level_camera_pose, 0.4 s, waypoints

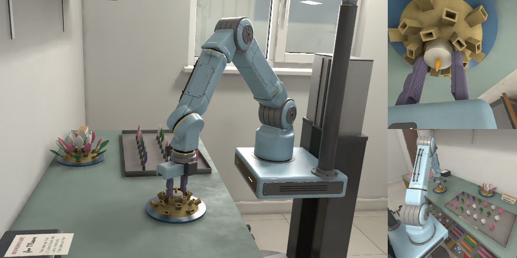R -15 451 986, -2 100 2, 76 0 66, 36. Base. Camera 508, 1 27 96, 100 -4 0
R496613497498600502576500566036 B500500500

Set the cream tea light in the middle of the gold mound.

R496613497498600502576500566051
